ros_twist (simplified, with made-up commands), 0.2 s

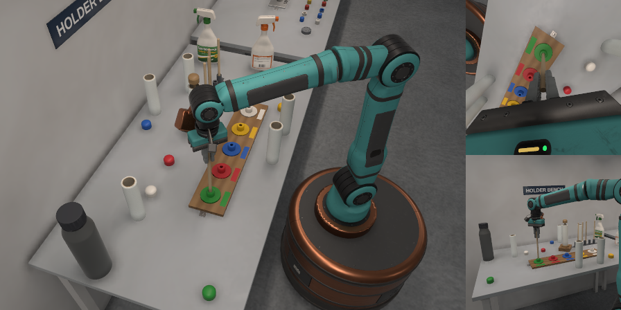R 574 279 209, 0 0 -100, 77 63 0, 10. Base. Camera 304 1065 1145, 16 -65 -74, -97 -25 1

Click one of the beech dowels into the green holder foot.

twist: {linear: {x: 0.000, y: 0.001, z: -0.013}, angular: {x: 0.00, y: 0.00, z: 0.00}}
gripper: {position: 0.000}
cmd_vel: {linear: {x: 0.000, y: 0.000}, angular: {z: 0.00}}
